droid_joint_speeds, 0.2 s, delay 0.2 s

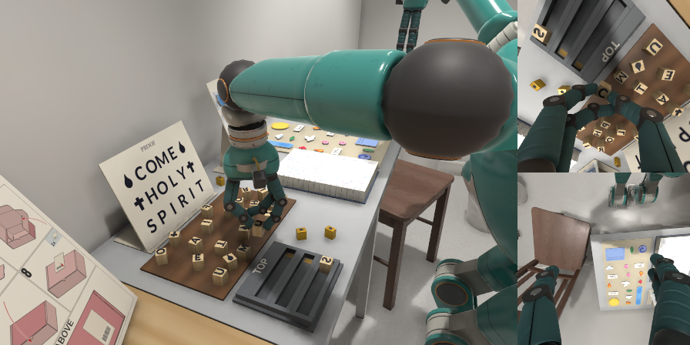R joints 154 90 -77 127 134 -104 -14, 328 -216 1043, 0 0 -100, 0 100 0, 126, tips 0 -75 146, 12 74 147, -12 74 147. L joints 144 101 -116 109 -74 81 68, 461 389 851, -3 -1 -100, 80 60 -4, 0, tips 0 13 146, 12 -16 148, -12 9 131. Torso joints 329. Base. Camera 195 842 1223, 43 -77 -47, -88 -47 -4

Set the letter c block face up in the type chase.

[0.00, 0.00, 0.00, 0.00, 0.00, 0.00, 0.00, 0.00, 0.000, 0.000, 0.000, 0.000, 0.000, 0.000, 0.000, 0.000, 0.000, -0.07, 0.31, 0.12, 0.23, -0.10, 0.04, 1.57, 1.00, 0.000, 0.000, 0.000, 0.000, 0.000, 0.000, 0.000, 0.000, 0.000, 0.000, 0.000, 0.000, 0.00]
